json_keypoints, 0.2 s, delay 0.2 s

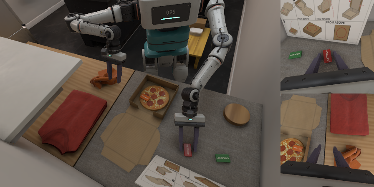R 383 -343 131, 28 -18 -94, -52 -86 1, 52. L 761 14 17, 70 -8 -70, -12 -99 0, 52. Base. Camera 961 -132 770, -58 -8 -81, 2 99 -11
{"right": {"points": [349.0, -320.8, 244.0, 401.8, -312.0, 130.8, 364.5, -373.5, 131.5]}, "left": {"points": [676.6, 24.0, 101.6, 756.9, -22.1, 17.0, 765.4, 49.8, 17.0]}, "base": [0.0, 0.0, 0.000]}

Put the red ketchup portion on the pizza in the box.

{"left": {"points": [677.1, 24.5, 110.7, 758.6, -10.6, 26.1, 764.5, 39.4, 26.0]}}
